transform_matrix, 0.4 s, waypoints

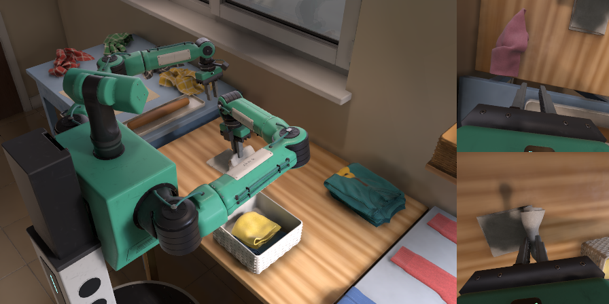R 575 54 82, 1 -19 -98, 4 -98 19, 11. L 721 360 135, 1 -18 -98, -100 -3 0, 26. Base. Camera -335 -861 1114, 54 57 -62, 73 -69 0
right matrix: 0.999 0.041 0.006 0.575 0.042 -0.981 -0.187 0.054 -0.002 0.187 -0.982 0.082; gripper: 0.011
left matrix: 0.025 -1.000 0.009 0.721 -0.983 -0.026 -0.184 0.360 0.184 -0.004 -0.983 0.135; gripper: 0.026
base: 0.000 0.000 0.000

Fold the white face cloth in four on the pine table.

right matrix: 0.999 0.041 0.007 0.574 0.042 -0.980 -0.192 0.061 -0.001 0.193 -0.981 0.083; gripper: 0.007
left matrix: 0.025 -1.000 0.009 0.721 -0.983 -0.026 -0.183 0.358 0.184 -0.004 -0.983 0.135
